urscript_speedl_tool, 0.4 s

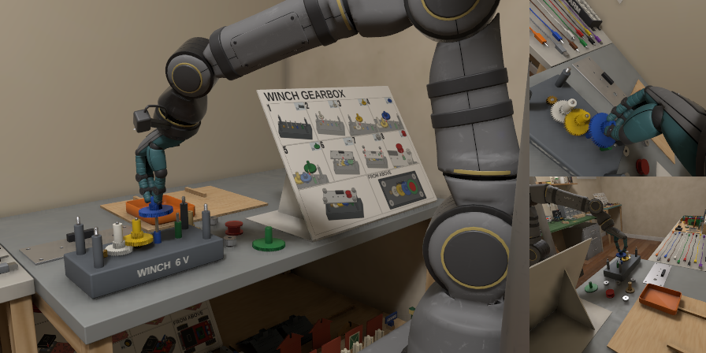R -168 176 707, 0 100 0, -66 0 75, 5, tips 13 32 105, 20 49 106, 5 49 105. Base. Camera 290, 0 20 98, 100 1 0

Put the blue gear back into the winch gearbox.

speedl(in_tool([-0.001, -0.001, 0.024, 0.00, 0.00, 0.00]), a=5)
rq_move(255)
set_thumb([0.000, 0.000, 0.000])
set_index([0.000, 0.000, 0.000])
set_middle([0.000, 0.000, 0.000])
set_base([0.000, 0.000, 0.000])
